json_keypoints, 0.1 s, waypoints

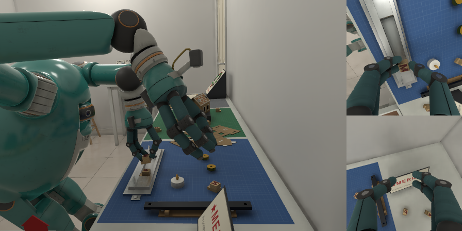R 497 -564 227, 49 -37 -79, -45 -88 13, 33, tips 0 -26 145, 12 25 147, -12 25 147. L 379 -231 71, 13 -1 -99, 87 -48 12, 16, tips 0 18 145, 12 -13 146, -12 -17 147. Base. Camera 424 -937 379, 6 96 -26, 99 -8 -6
{"right": {"points": [437.4, -520.0, 321.5, 508.7, -540.5, 223.4, 484.8, -587.8, 230.5], "thumb": [0.0, -25.5, 145.3], "index": [11.5, 25.0, 146.8], "middle": [-11.5, 25.0, 146.8]}, "left": {"points": [363.1, -230.2, 190.4, 394.2, -240.1, 73.5, 363.1, -222.9, 69.3], "thumb": [0.0, 17.6, 145.3], "index": [11.5, -13.3, 146.3], "middle": [-11.5, -17.3, 146.7]}, "base": [0.0, 0.0, 0.000]}

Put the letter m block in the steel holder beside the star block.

{"right": {"points": [437.5, -520.0, 321.7, 508.9, -540.0, 223.6, 484.7, -587.9, 230.7], "thumb": [0.0, -25.8, 145.4], "index": [11.5, 25.5, 146.3], "middle": [-11.5, 25.5, 146.3]}, "left": {"points": [363.3, -229.9, 190.6, 387.7, -236.3, 72.9, 370.0, -226.5, 70.4], "thumb": [0.0, 14.6, 144.4], "index": [11.5, -13.0, 146.4], "middle": [-11.5, -13.9, 145.8]}, "base": [0.1, -0.6, 0.000]}
